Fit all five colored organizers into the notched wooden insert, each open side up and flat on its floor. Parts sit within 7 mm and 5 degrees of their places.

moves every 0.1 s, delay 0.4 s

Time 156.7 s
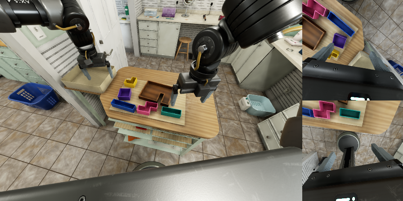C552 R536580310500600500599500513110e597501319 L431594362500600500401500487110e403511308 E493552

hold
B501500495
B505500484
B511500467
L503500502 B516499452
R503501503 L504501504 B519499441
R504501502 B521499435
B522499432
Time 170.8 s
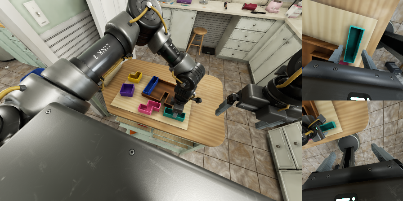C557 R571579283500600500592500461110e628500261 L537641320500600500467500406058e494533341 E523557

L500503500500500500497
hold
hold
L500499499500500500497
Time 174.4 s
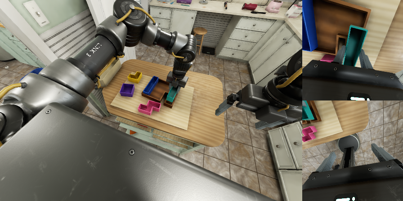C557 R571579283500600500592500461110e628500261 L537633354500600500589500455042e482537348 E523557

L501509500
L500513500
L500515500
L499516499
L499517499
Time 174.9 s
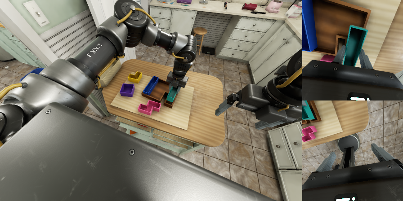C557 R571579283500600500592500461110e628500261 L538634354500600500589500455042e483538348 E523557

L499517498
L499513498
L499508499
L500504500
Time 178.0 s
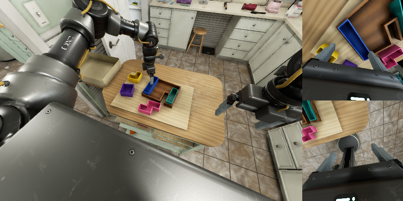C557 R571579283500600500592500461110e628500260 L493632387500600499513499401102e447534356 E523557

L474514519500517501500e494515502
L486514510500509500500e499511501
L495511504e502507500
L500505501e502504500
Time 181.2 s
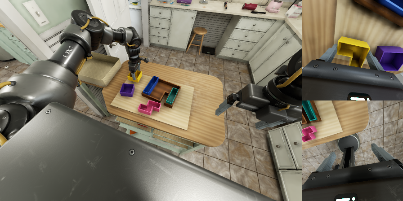C557 R571579283500600500592500461110e628500260 L473642402500600500475500403086e440544357 E523557

L519492491499463500500
L519494491499462500500e511499500
L520495491500463500500e510497500
L520496490500463500500e510498500
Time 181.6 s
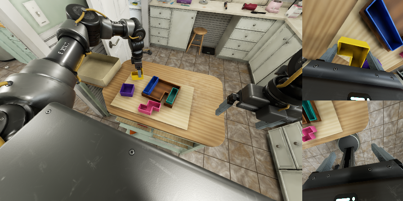C557 R571579283500600500592500461110e628500261 L481633399500600501525501403086e441542357 E523557

L519498490500463500500e512497499
L519499491500463500500e514497499
L519499491500463500500e514499499
L519499491500463500500e513498499
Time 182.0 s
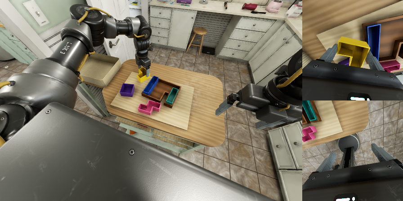C557 R571579283500600500592500461110e628500261 L489631395500600500572500431086e446542357 E523557

L519501491500463500500e512500499
L520499491500463499500e512502499
L519500491500463500500e515500498
L519500491500463500500e515501498
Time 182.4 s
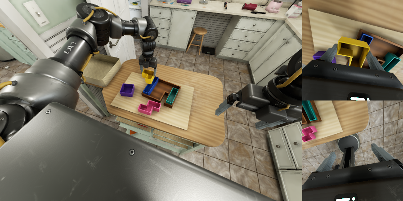C557 R571579283500600500592500461110e628500261 L497631391499600500598501479086e451541357 E523557

L519500491500463500500e516498497
L519500491500462500500e516500497
L519501491500463500500e515500497
L518502492500467499500e514502497
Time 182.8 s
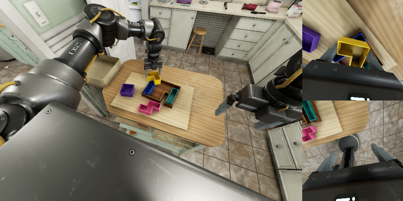C557 R571579283500600500592500461110e628500261 L506631387500600500594500533086e457541356 E523557

L514504493499471499500
L510504495499479500500
L506504497500488500500
L503502498500495500500
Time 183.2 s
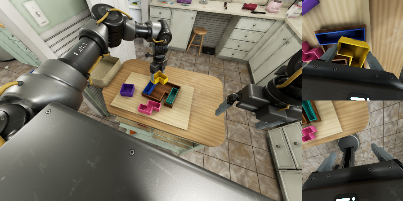C557 R571579283500600500592500461110e628500261 L514631383500600500564500577086e464541355 E523557

L500501499500498500500
hold
hold
L499501500
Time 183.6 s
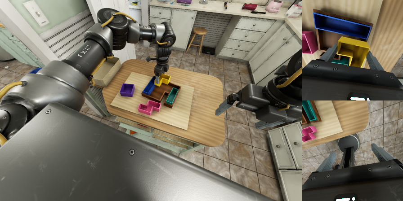C557 R571579283500600500592500461110e628500260 L517633382500600499546500589086e466544354 E523557

L498503501
L498509501
L499514500
L500516499501500500500
L500516500
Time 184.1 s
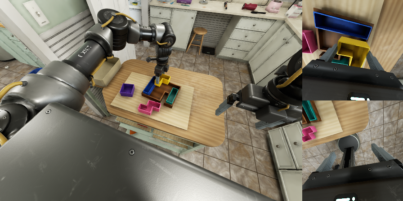C557 R571579283500600500592500461110e628500261 L517633382500600500546500589086e466544354 E523557

L500517502
L500517503
L500513502
L499509501
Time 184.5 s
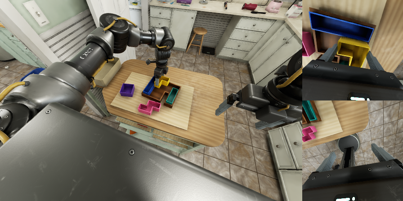C557 R571579283500600500592500461110e628500260 L516639382500600500546500589086e466548354 E523557

hold
hold
L500501500500500500508
hold
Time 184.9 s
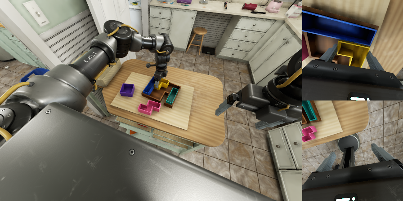C557 R571579283500600500592500461110e628500260 L516646383500600500546500589086e468553354 E523557

hold
hold
L500498500
L499493500
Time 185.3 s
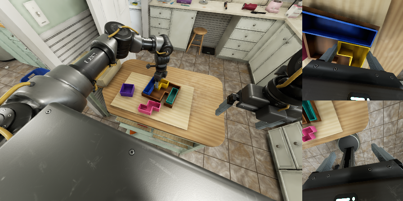C557 R571579283500600500592500461110e628500261 L516646383500600500546500589086e468553354 E523557

L499485500
L498472499
L493464498500498500500e487472503
L475473494500495500500e468473506
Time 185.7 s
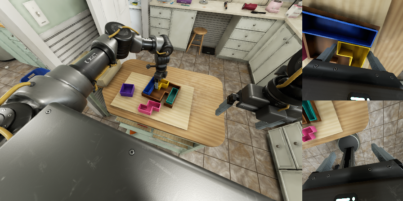C557 R571579283500600500592500461110e628500260 L516646383500600500546500589094e468552354 E523557

L457488489500492500500e452481507
L447499487499491500500
L446502487499491500508
L447503487499491500500
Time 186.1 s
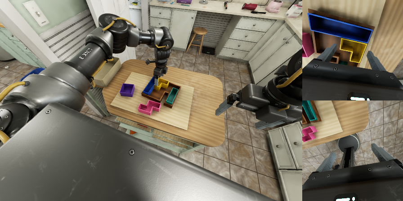C557 R571579283500600500592500461110e628500260 L514634382500600501544499590094e460542355 E523557

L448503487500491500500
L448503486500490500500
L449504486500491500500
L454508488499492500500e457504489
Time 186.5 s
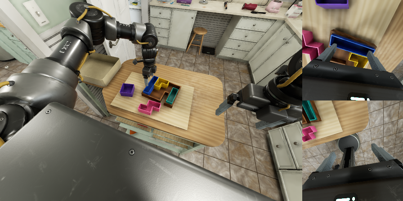C557 R571578283500600500592500461110e628499260 L492633377500600500532500595094e437541357 E523557

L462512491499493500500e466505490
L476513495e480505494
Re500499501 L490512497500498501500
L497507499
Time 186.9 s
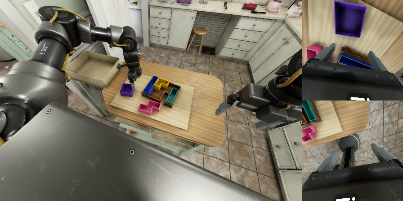C557 R571578283500600500592500461110e628500260 L470635371500600501518499598102e414542353 E523557

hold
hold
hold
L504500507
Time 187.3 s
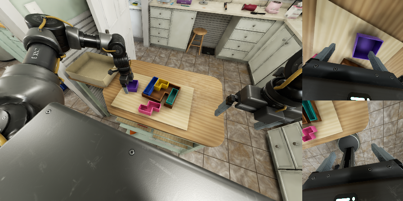C557 R571579283500600500592500461110e628500261 L461641369500600500513500599102e409546351 E523557

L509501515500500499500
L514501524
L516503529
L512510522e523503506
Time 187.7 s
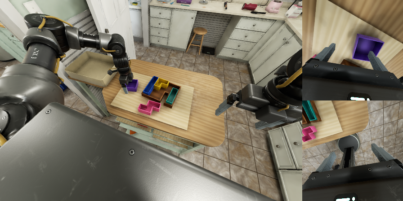C557 R571579283500600500592500461110e628500261 L461640369500600500513500599102e410545351 E523557

L506517511500499500500
L502516504
L500511501
hold
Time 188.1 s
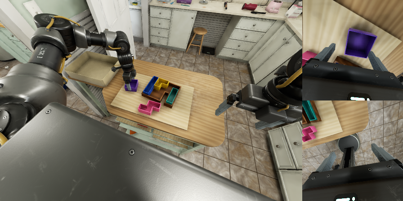C557 R571579283500600500592500461110e628500261 L467641380501600500513500599102e418547354 E523557

hold
hold
L500500500500500500497
hold
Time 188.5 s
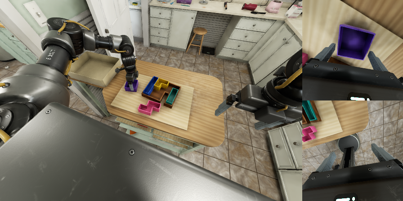C557 R571579283500600500592500461110e628500261 L468648381501600500512500599102e421550355 E523557

L500500499500500500497
L500500499500500500497
L500500500500500500497
L500500500500500500497
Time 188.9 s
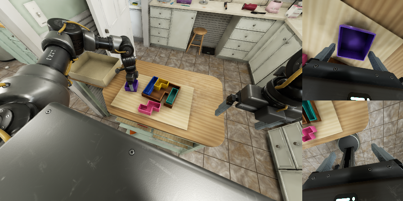C557 R571579283500600500592500461110e628500261 L467648381501600500512500599099e420550355 E523557

L500500500500500500497
L500500500500500500497
L500500500500500500497
L500499500500500500497
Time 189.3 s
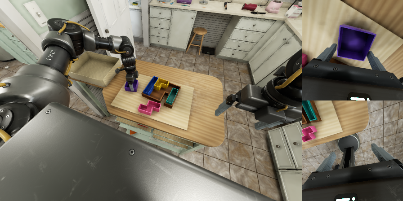C557 R571579283500600500592500461110e628500261 L467648381501600500512500599093e420550355 E523557

L500499500500500500497
L500500500500500500497
hold
L500500499500500500497
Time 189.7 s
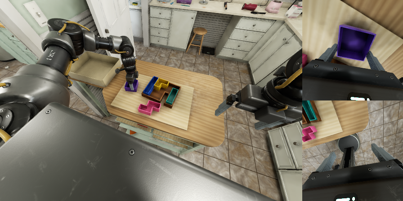C557 R571579283500600500592500461110e628500261 L468648381501600500512500599087e420550355 E523557

hold
L500500500500500500497
hold
hold
L500493500
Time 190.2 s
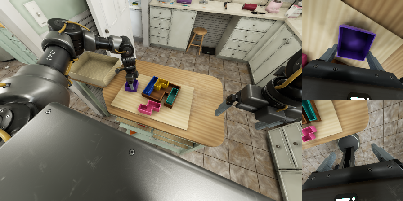C557 R571579283500600500592500461110e628500261 L468648381501600500512500599086e420550355 E523557

L502485499500501501500
L510474495500502501500
L520467490500504500500
L532468485500507500500
L542477480500509500500e532480504
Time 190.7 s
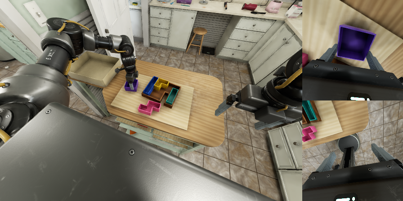C557 R571579283500600500592500461110e628500261 L468645381500600500512500599086e420548354 E523557

L548487477500510500500e541481504
L549494477500511500500e542489503
L551498476500511500500e544496502
L548500476500511500500e544500500
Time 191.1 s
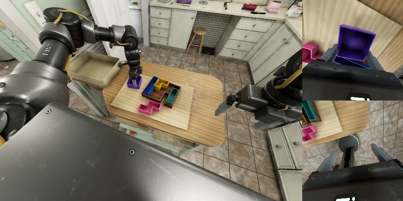C557 R571579283500600500592500461110e628500261 L481633375500600500522500598086e428540356 E523557

L544501478500510500500e542501498
L538503482500508500500e536502497
L526505488500506500500
L514505493
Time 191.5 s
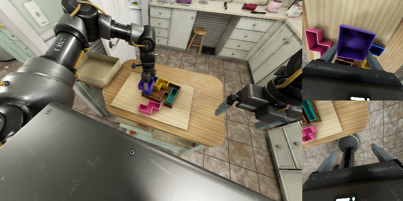C557 R571579283500600500592500461110e628500261 L502631365500600500537500593086e447537356 E523557

L506503497
hold
L499500500
hold
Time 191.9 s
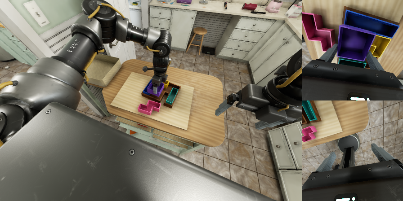C557 R571579283500600500592500461110e628500261 L513633359499600500545500589086e458538355 E523557

L500500500500501500500
L500501500499501499500
L500503500
L499509500
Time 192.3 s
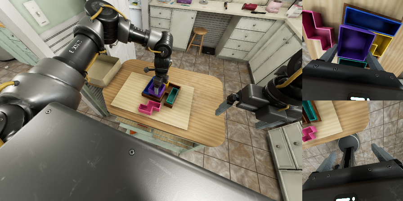C557 R571579283500600500592500461110e628500261 L514633359500600500545500589086e459538355 E523557

L500513500
L500516500
L500516500
L500517499
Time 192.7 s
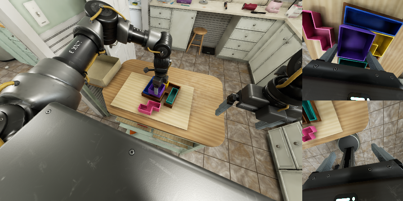C557 R571579283500600500592500461110e628500261 L514635359501600499546500589086e458540356 E523557

L500516500
L500513500
L500509499
hold
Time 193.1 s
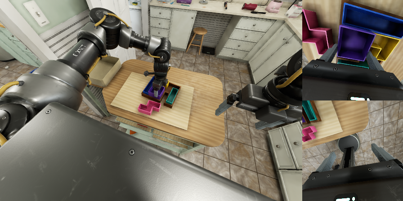C557 R571579283500600500592500461110e628500261 L514642359501600499546500589086e459545356 E523557

hold
hold
L500500500500500500508
hold
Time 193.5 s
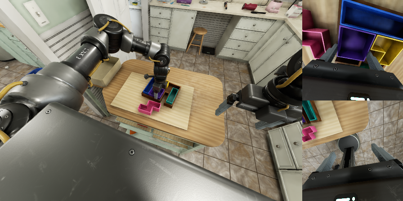C557 R571579283500600500592500461110e628500261 L514646359501600499546500589086e460548356 E523557

hold
hold
L500497500
L500491500
L499480499
